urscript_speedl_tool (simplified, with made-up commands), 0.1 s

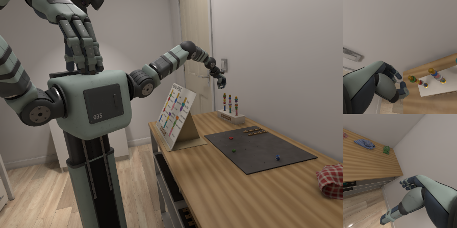R -148 15 373, 0 100 0, 70 0 -71, 81, tips 13 -10 103, 18 89 104, 3 90 105, -11 90 102. L 299 285 1431, 1 100 0, -69 0 -72, 2, tips 15 -29 91, 15 -51 91, 6 -37 62, -8 -34 56. Base. Camera 482, -3 28 96, 100 9 0

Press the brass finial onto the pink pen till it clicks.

right: speedl(in_tool([-0.005, -0.001, 0.000, 0.00, 0.00, 0.00]), a=5)
right: rq_move(0)
right: set_thumb([0.000, 0.000, 0.000])
right: set_index([0.000, 0.000, 0.000])
right: set_middle([0.000, 0.000, 0.000])
right: set_ring([0.000, 0.000, 0.000])
left: speedl(in_tool([-0.011, -0.031, 0.070, 0.04, -0.06, -0.04]), a=5)
left: rq_move(241)
left: set_thumb([0.000, 0.026, 0.020])
left: set_index([-0.010, -0.048, 0.030])
left: set_middle([-0.010, 0.000, 0.010])
left: set_ring([0.000, 0.000, 0.000])
set_base([0.000, 0.000, 0.00])
